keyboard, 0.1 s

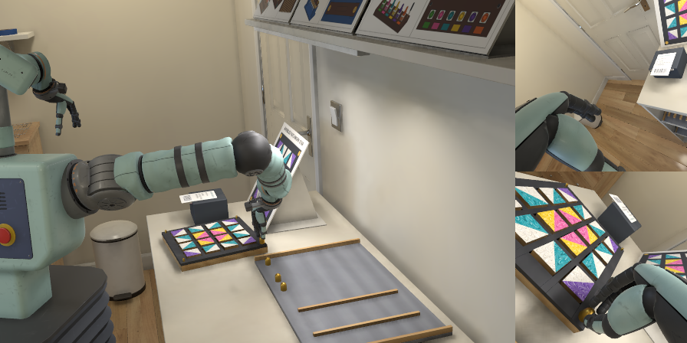R -41 662 1575, 0 100 -1, -36 1 93, 9, tips 12 29 105, 18 50 106, 4 50 106. L -546 338 1645, 0 100 0, -24 -1 -97, 81, tips 13 10 103, 18 -89 104, 3 -90 105. Base. Camera 717, -2 29 96, 100 8 0

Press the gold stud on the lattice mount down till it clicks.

R> f1 x9 thumb 0 3 0 index 0 -3 0 middle 0 -3 0
